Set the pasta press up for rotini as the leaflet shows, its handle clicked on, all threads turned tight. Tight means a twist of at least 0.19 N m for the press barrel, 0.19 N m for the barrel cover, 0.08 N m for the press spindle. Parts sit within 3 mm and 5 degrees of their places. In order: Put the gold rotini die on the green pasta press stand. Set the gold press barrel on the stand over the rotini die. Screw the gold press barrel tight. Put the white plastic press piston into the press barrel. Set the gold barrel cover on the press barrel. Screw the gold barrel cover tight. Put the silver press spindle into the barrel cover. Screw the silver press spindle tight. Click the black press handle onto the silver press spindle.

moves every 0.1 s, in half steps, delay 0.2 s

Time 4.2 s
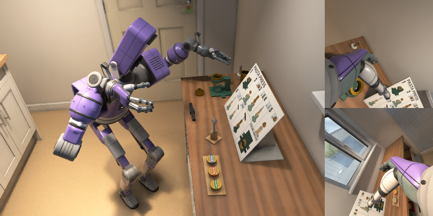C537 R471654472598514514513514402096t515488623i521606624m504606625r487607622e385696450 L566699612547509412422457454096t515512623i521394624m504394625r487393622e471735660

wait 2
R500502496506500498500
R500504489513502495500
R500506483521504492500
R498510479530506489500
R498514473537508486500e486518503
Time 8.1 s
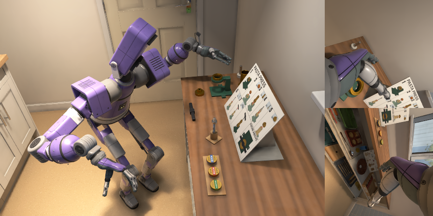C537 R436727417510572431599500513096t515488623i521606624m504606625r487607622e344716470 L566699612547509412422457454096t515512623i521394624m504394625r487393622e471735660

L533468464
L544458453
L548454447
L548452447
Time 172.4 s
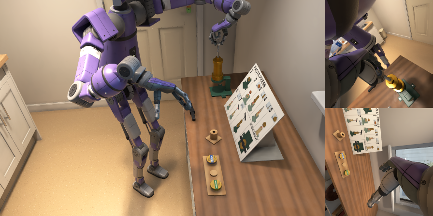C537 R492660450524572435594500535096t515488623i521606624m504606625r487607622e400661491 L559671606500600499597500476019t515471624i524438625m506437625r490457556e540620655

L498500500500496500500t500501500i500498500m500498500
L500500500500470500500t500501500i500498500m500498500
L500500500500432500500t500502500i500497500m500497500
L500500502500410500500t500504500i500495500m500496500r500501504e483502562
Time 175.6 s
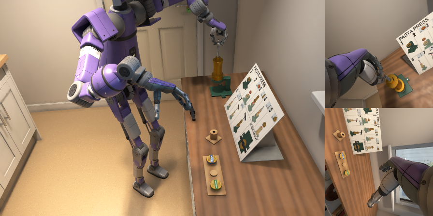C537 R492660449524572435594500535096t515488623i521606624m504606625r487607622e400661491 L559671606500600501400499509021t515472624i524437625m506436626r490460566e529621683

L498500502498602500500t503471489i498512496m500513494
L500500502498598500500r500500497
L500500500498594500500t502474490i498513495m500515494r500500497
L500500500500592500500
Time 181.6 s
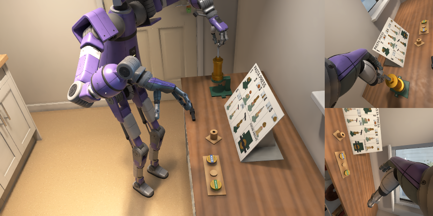C537 R492660450524572435594500535096t515488623i521606624m504606625r487607622e400661490 L559671606500600501444499583017t515470624i524437626m506437625r490460560e518625696

L498500500500592500500t504474490
L498500500500598500500e535484461
L498500500500604500500r500499499
L498500500500608500500
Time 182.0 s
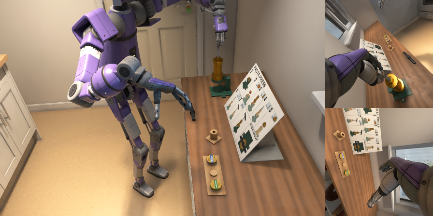C537 R492660450524572435594500535096t515488623i521606624m504606625r487607622e400661490 L559671606500600500510500599017t514470624i524437626m507437625r490459557e523623691

L498500500500612500500
L498500500500608500500e548488413
L498500500500610500500
L498500500502612498500
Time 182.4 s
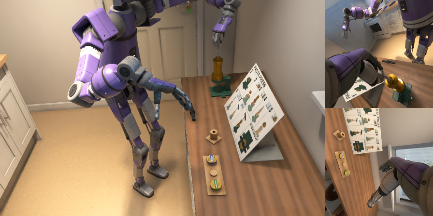C537 R493660450524572435594500535096t515488623i521606624m504606625r487607622e400661490 L559671606500600499580500561017t515470624i524437626m507437625r490458556e534621674

L498500500502612498500e527490414
L498500502502582500500
L498500502502536500500
hold
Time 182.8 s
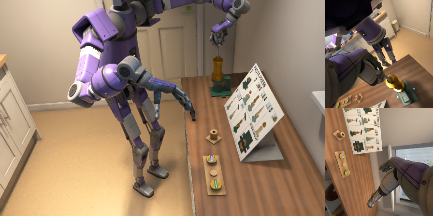C537 R492660449524572435594500535096t515488623i521606624m504606625r487607622e400661490 L559672606499600499599500490017t515470624i524438626m507438625r490458556e540619657

L498500502500500498500
Lt503474490i498514495m499510496r499499499
Lt501487496i499507498m500505498
Lt500501500i499500500m501500500r500501500
L498500502500496498500i500499500m500499500r501501501
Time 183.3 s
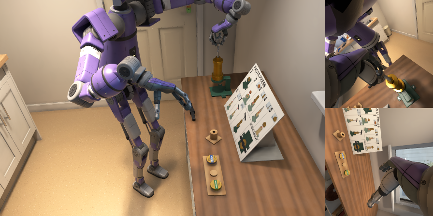C537 R492660450524572435594500535096t515488623i521606624m504606625r487607622e400661491 L559672606500600499599500486018t515471624i524438626m506438625r489457555e540619656

L500500502t500501500i500498500m500498500
L500500502500472500500t500501500i500497500m500497500
L500500500500432500500t500502500i500496500m500496500
L500500502500406500500t500504500i500494500m500495500r500501504e479502570
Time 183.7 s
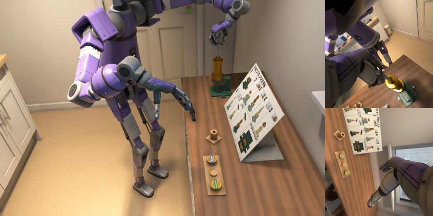C537 R492660449524572435594500535096t515488623i521606624m504606625r487607622e400661491 L558671606500600500600500495023t515474624i524435626m507436625r490458556e540620658

L500500502500400500500t500503500i500496500r500501505
L500500502500400500500t500501500r500502506
L500500500500398500500r500501505
L500500500498400500500r500500504
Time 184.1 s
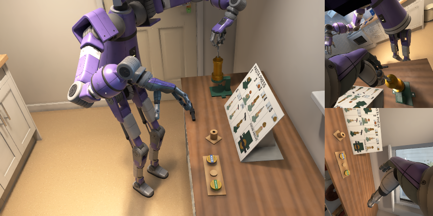C537 R492660450525572435594500535096t515488623i521606624m504606625r487607622e400661490 L559672606500600501577499563031t515477624i524430626m507431625r491459561e534621675

L500498500498400498500e447504577
L500498500498400498500
L500500500498402500500r500500501
L500500500498408500500
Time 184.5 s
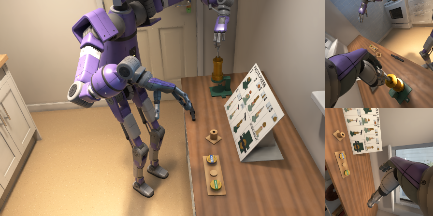C537 R492660450525572435594500535096t515488623i521606624m504606625r487607622e400661490 L559672606500600501503499600031t515476624i524430626m507431625r490459565e523623690

L500498498500410500500
L498498498500410500500
L500500500500408500500
L502500500498408500500
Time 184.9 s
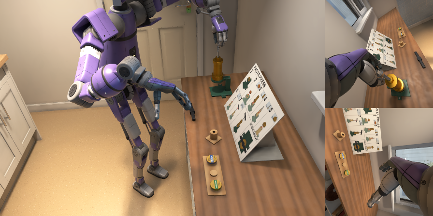C537 R492660450524572435594500535096t515488623i521606624m504606625r487607622e400661490 L558672606500600501446499584031t515476624i524430626m507431625r491460566e518625696

L502500498500404498500e535480461
L502500498500402500500
L502498500500398500500
L500500500502410500500
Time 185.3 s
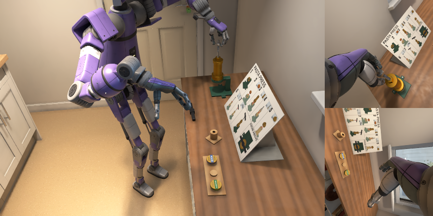C537 R492660450524572435594500535096t515488623i521606624m504606625r487607622e400661490 L559671606499600500402499518031t515476624i524430626m507431625r491460566e525621689

L500500500502446498500
L500500500502480500500
hold
hold
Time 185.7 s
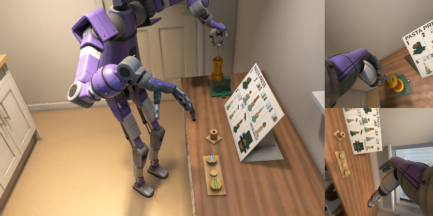C537 R492660450524572435594500535096t515488623i521606624m504606625r487607622e400661490 L559671606500600500401500484031t515476624i524430626m507431625r491460566e532619678

Lt500497500i500505499m500503500
L500502498500502500500t500495500i500506499m500504500
L500502500500504500500i500506500m500504500
Lt500496500i500504500m500504500
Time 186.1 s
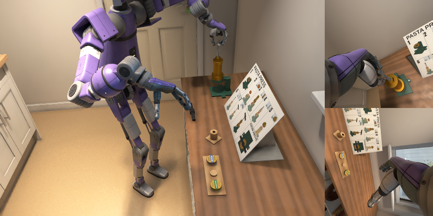C537 R492660449524572435594500535096t515488623i521606624m504606625r487607622e400661490 L559671606500600500401500485025t515474624i524434625m507433625r491460566e532619678

L500500500500502500500t500496500i500499500m500504500
L500500500500510500500t500501500m500502500
L500500500500544500500t501490497i499506498m499504498r500500499
L500500500500582500500t502482494i498511497m499507496r500500497
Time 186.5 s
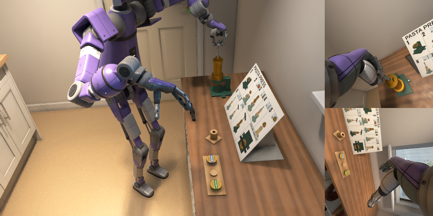C537 R492660450524572435594500535096t515488623i521606624m504606625r487607622e400661490 L559672606500600500401500489022t515472625i524435625m507436625r491460566e531619679

L498500502500600500500t501487497i499507499m500505498
L498500502500602500500t501486496i499507499m500506498r500500497
L500500500498598500500t500484495i499510498m500507498r500500497
L500500500498592502500t501480493i498512496m500510496
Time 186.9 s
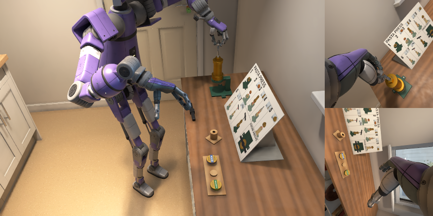C537 R492660450525572435594500535096t515488623i521606624m504606625r487607622e400661490 L558672606500600502422499562018t516469624i524436626m506436625r491460562e521624693

L500500500498592502500t501477491i498513495m500511495r499500497
L500500500498590500500t502475490i497514495m500512494
L500500500500592498500r500499497e522486478
L500500500500594500500m499512495
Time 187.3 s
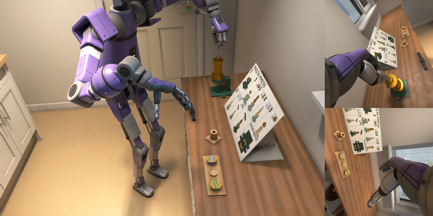C537 R492660450524572435594500535096t515488623i521606624m504606625r487607622e400661490 L559672606500600500479500598017t515469624i524437625m506437624r490459559e519625695

L500500500500598500500r500499498
L500500500500602500500
L500500498500602500500
L500500498500600500500r500499499e549486419
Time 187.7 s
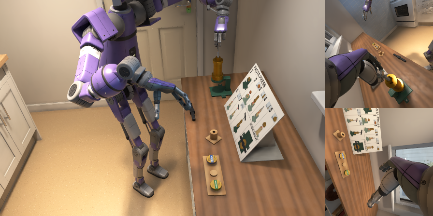C537 R492660450524572435594500535096t515488623i521606624m504606625r487607622e400661491 L559672607500600500543500591017t515469624i523437625m505437624r490458557e528622685

L498500498500602500500
L498500498502602498500
L498500498502604498500e531492415
L498500498502604500500
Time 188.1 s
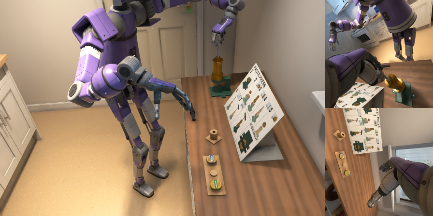C537 R493660450524572435594500535096t515488623i521606624m504606625r487607622e400661490 L559672606500600499593500537017t516469624i523437625m505437624r490457556e537620668

L498500498502582500500
L498498500502546500500t500475490
hold
hold
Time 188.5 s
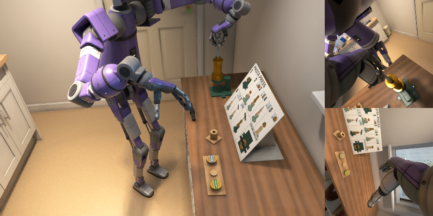C537 R493660450524572435594500535096t515488623i521606624m504606625r487607622e400661491 L559672606499600499598500479017t516470624i523437625m505437624r490457556e540620656

hold
Lt500485496i499507498m500506498
L498500500502498498500t500499500i500501500m500501500
Lt500501500i500499500m500499500
L498500500500490498500t500501500i500498500m500498500
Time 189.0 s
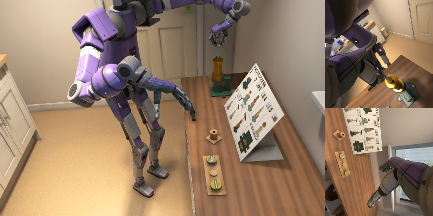C537 R492660450524572435594500535096t515488623i521606624m504606625r487607622e400661491 L559672606499600499598500480018t515470624i523437625m505437625r490457556e540620655

L498500500500456500500t500501500i500498500m500498500e492498528
L500500500500420500500t500501500i500497500m500497500
L500500502500404500500t500504500i500495500m500496500r500501503
L498502502500400500500m501496500r500501505e471504581
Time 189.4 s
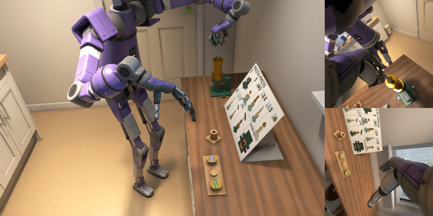C537 R492660449525572435594500535096t515488623i521606624m504606625r487607622e400661491 L559672606500600500600500503023t515473624i524435625m505435625r490457556e539620661

L500500502500402500500t500502500r500501506
L500498500500400500500r500501506
L500500500498402500500r500501505
L500500500498402500500
